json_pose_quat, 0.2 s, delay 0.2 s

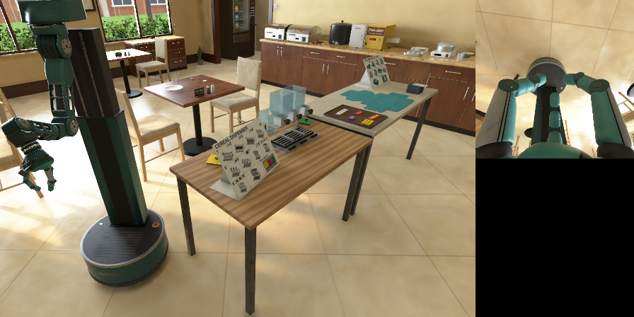R 460 36 974, 0 -11 -99, -40 -91 10, 35, tips 0 -26 153, 22 13 152, -22 13 153. Base. Camera 1324 842 1613, -86 -4 -51, -4 100 -2
{"arm": {"position": [0.460, 0.036, 0.974], "rotation": [0.052, 0.977, -0.206, 0.011], "gripper": 0.035, "thumb": [0.000, -0.026, 0.153], "index": [0.022, 0.013, 0.152], "middle": [-0.022, 0.013, 0.153]}, "base": [0.000, 0.000, 0.000]}

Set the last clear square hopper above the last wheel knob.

{"arm": {"position": [0.460, 0.037, 0.974], "rotation": [0.053, 0.977, -0.206, 0.010], "gripper": 0.034, "index": [0.022, 0.013, 0.153]}, "base": [-0.042, 0.001, -0.045]}
